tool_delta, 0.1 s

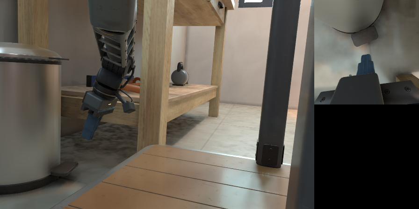R -183 187 727, -36 93 11, 31 0 95, 0. Camera 337, 1 13 99, 100 -6 0

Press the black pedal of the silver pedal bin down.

R519506538500500500501
